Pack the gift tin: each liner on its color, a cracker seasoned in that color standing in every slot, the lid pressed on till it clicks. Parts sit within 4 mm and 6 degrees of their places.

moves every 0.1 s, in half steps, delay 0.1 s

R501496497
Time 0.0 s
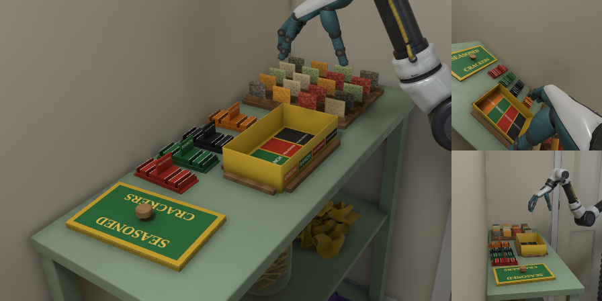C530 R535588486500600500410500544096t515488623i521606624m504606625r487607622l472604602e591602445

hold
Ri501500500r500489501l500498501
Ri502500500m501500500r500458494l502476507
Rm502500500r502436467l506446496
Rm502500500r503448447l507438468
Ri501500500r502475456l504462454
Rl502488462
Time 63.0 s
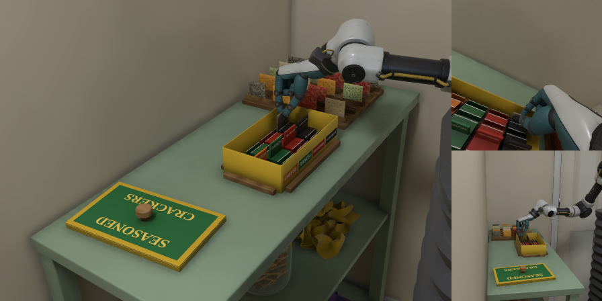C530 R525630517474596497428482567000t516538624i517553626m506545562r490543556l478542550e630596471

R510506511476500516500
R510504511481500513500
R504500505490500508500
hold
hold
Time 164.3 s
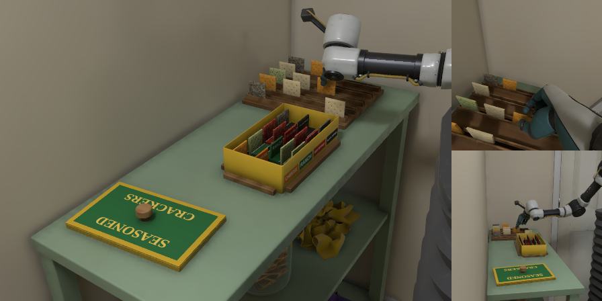C530 R557631560470590532567496574005t515532624i516561625m506543574r490540566l479539560e619593477

hold
R499494498
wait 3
Rt500504500i500496500
hold
R499498496t500504500i500496500
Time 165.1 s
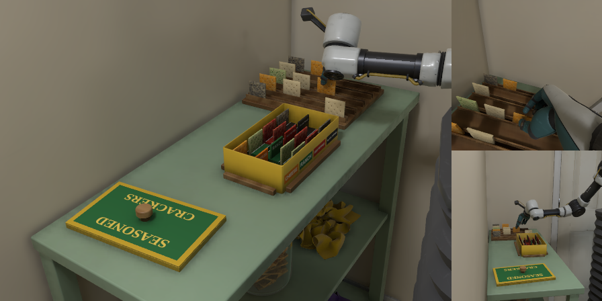C530 R557631560470590532567496574002t515534624i516559625m506543574r490540566l479539560e619593477

Rt500504500i500496500
Rt500504500i500496500
Rt500504500i501495500
Rt500502499i500497499
Rt501506498i501493497m500500498r500500499l500500499
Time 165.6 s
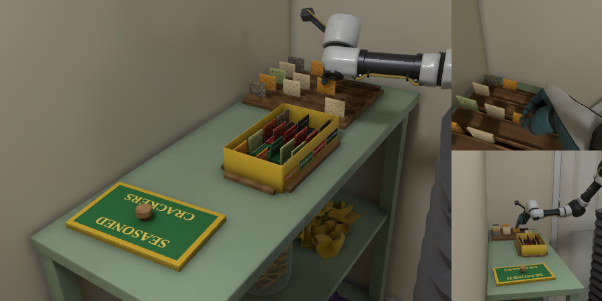C530 R557631560470590532567496574000t515538625i516555626m506543574r490540566l479539560e619593477

Rt501510496i502490496m500500497r500500497l500500497
Rt501511496i502490496m500500497l501500497
R499494498t501511496i502490496m500500497r500500497
R499478498m500500497r500500497l501501497
R499458496500498500500m500500497
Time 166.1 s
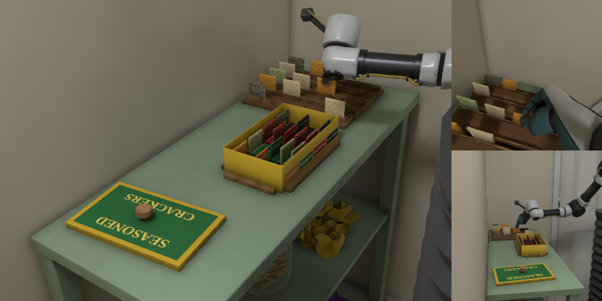C530 R557631560470590532567496574000t515539624i517554625m506543571r490540562l479539557e619593477

R497434491501492502500m500500497r500500497
R494420481499484503500m500500497r500501497l500500498
R488422464497472503500
R480438446497464503500m500500497r500501497l500500498
R474462428497460503500
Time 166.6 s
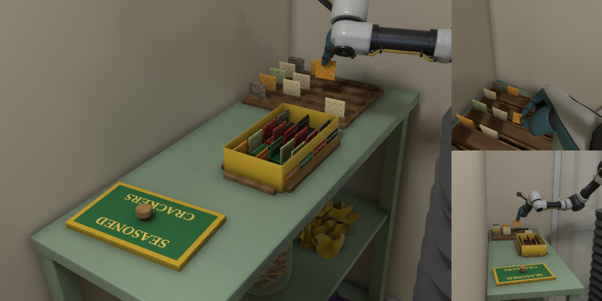C530 R555616556465589527557497582000t515539624i517554625m506543566r490541558l479540553e627586483

R469480420495458504500
R466492416495458504500m500501498r500501499l500501499
R464496417495458504500
R465498419495458504500
R465500419495458504500m500501499r499502499l500501499
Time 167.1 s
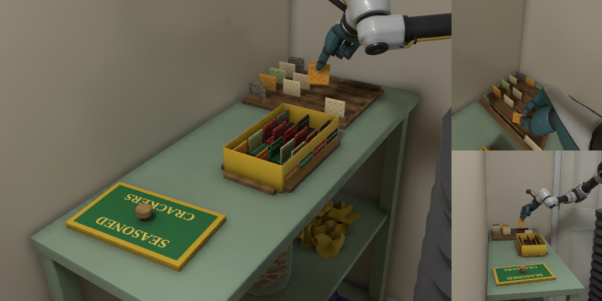C530 R548612536456589511527501596000t515539624i517554625m506544563r490542556l478541551e641573488

R464498417495458504500
R462498418495458504500
R463498420495458504500
R462500418495458504500
R463500420495460504500
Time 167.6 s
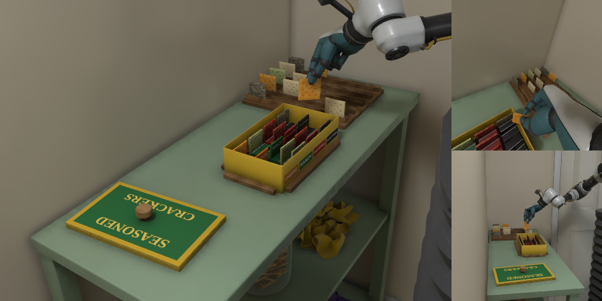C530 R540612517452588492493505600000t515539624i517554625m506545563r490543556l478542551e646568489

R460498418496460506500
R462498418495458504500
R460498418495458504500t502510497
R460498418497458503500
R463500420497460505500
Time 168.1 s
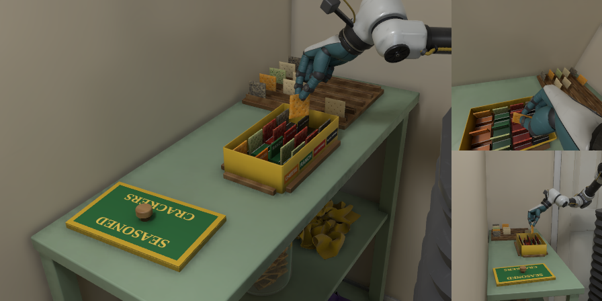C530 R533612499455586474463508592000t515539624i517554625m506545563r490543556l478542551e644582480

R462500418497458505500
R462500418495458504500
R459502415495460504500
R461508414497464503500
R470530436499476503500
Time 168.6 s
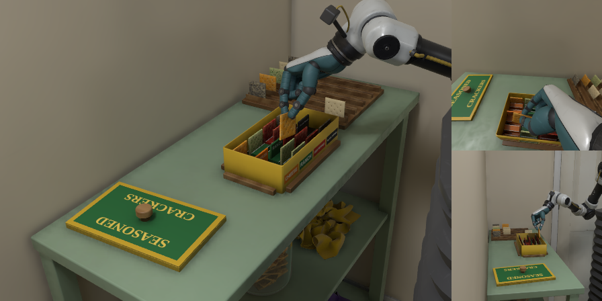C530 R523613477464583457432509573000t515539624i517554625m506545563r490543556l478542551e633598465

R484550465500488500500
R496560489
R501550496
R500530500500500500500
hold
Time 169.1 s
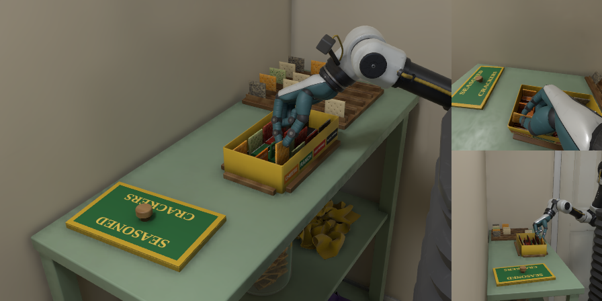C530 R521624470468582453426509567000t515539624i517554625m506545563r490543556l478542551e627607450

hold
hold
R497500497503502495500
R494504496503502491500
R494510496
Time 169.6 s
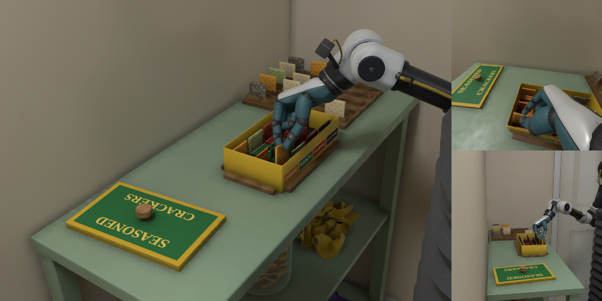C530 R521625471469583454427509567000t515539624i517554625m506545563r490543555l478542551e626607449

R497518497
R499522498
R501522497
R502516499502502499500
R500508500505502496500
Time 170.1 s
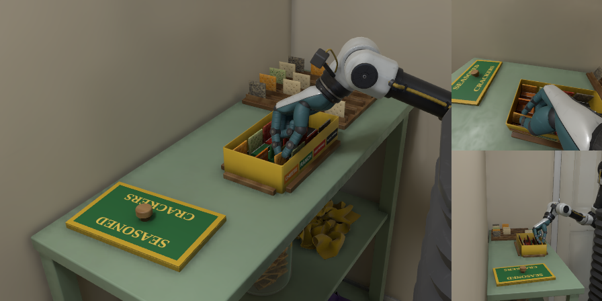C530 R520630470471584455427511567000t515539624i517554625m506545563r490543556l478542551e624609445

R494502496514500491500
R490502489520500485500
R491500486517500488500
Rt502511496
hold
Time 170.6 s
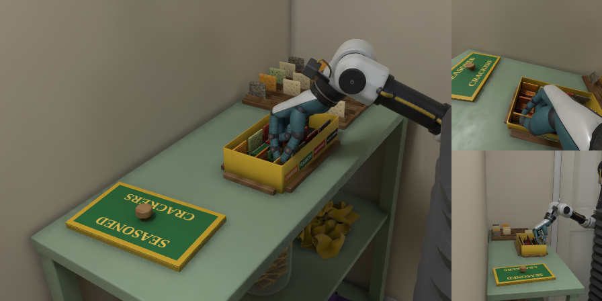C530 R519631469477590464428509569000t516539624i517554625m506545563r490543556l478542551e616612435

hold
hold
hold
hold
R499500496
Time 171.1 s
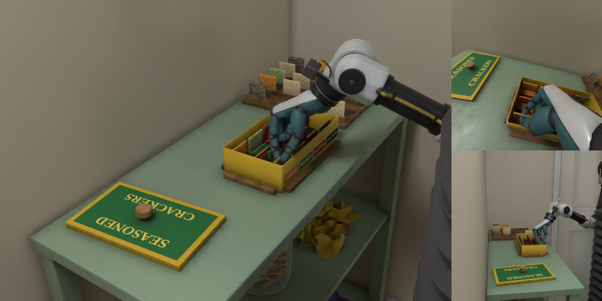C530 R520631469477591464428509569000t516539624i517554625m506545563r490543555l478542551e616612435

hold
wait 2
Rt502508497i501492497
R497498499t500503499i500497499
Rt500499500i500501500
R497496499t500497500i500503500
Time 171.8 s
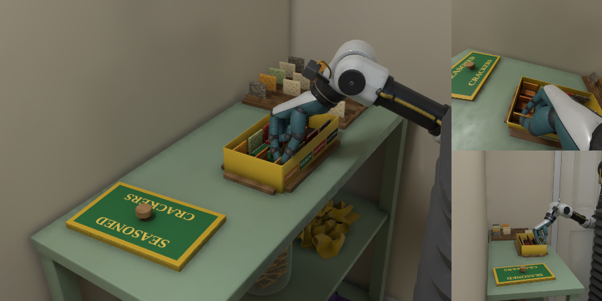C530 R520632469477591464428509569000t515538624i517555625m506545563r490543556l478542551e616612435

Rt500496500i500504500
hold
hold
R499498498499500498500t500497500
R499496498
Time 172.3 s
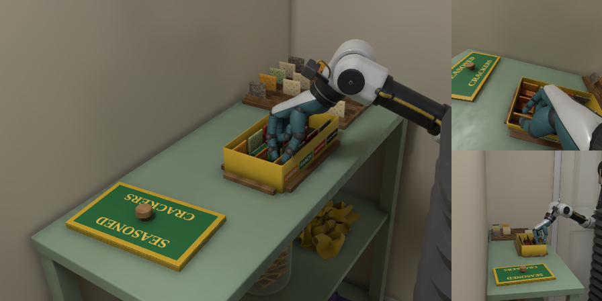C530 R519632469477591464428509569001t516536624i517559625m506545563r490543555l478542551e616612435

R499482498t500497501
R501462502500502500500t500496501
R501444523503510501500t500498501m500500501
R500440551503520501500i499501500m500500502r500499502l500499501
R501458586504536501500i499502500m500498507r500498506l501498505
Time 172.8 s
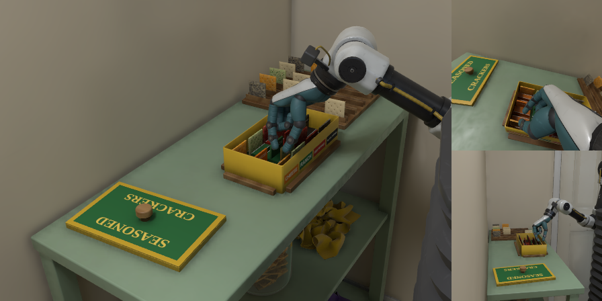C530 R520625472476591466431509572005t516533624i517559625m506545563r490543556l478542551e615611437

R502480609504548501500m500498508r500498504l501498504
R504496621504556501500m500500505r500498506l501499506
R502498621507558502500m500501504r500499505
R502498621507558502500m500500502r500499505l500500504
R500498622507558502500m500499503r500500502
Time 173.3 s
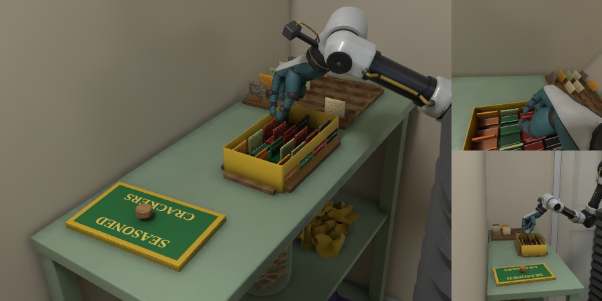C530 R520621499464591481465506593005t516533624i516561625m506544571r490540564l479539558e615607454

R500498622506558500500m500500502r500500501
R500498622506558500500m500500502r500500501
R502498621506558500500
R500498622509560501500
R500498620509558501500
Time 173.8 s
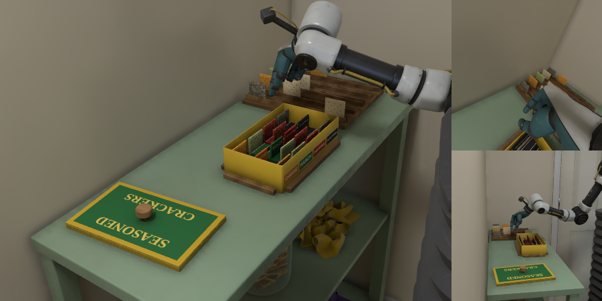C530 R520621530460591503511502599005t516533624i516561625m506543574r490540566l478539559e605602464

R499500618506558500500
R500498614506556500500
R498500610506554500500
R498504595506544500500
R499510580504534501500
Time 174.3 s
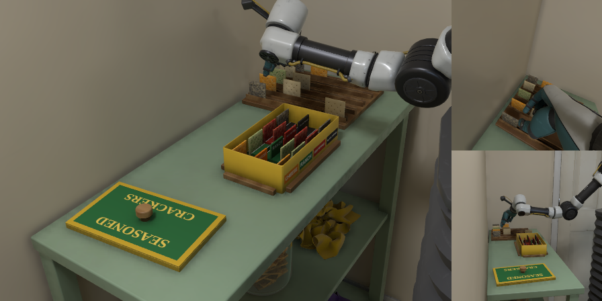C530 R520622559466590525554497584005t516533624i516561625m506543574r490540566l478539559e585593471

R500516563504526501500
R501526540502516499500
R499538515502508499500
R500542500
R501534496
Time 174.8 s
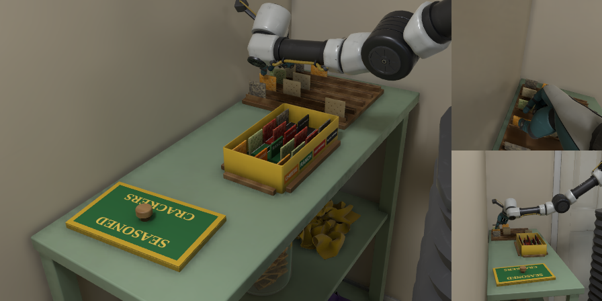C530 R521628572470590532567496574005t516533624i516561625m506543574r490540566l478539559e571581475

R501516496
hold
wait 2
R503496495
hold
R503494495
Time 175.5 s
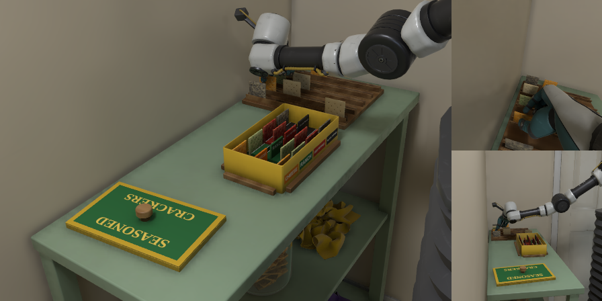C530 R520632571470590532567495574005t516533624i516561625m506543574r490540566l478539559e569580475

R502490493
hold
hold
R503496497
hold
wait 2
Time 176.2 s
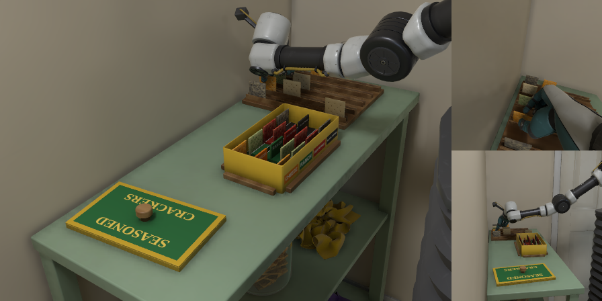C530 R521632571470590532567495574005t516533624i516561625m506543574r490540566l478539559e570581475

R503494497
R505492496
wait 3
Rt499505500i500496500
hold
R501496497t499505500i500495500
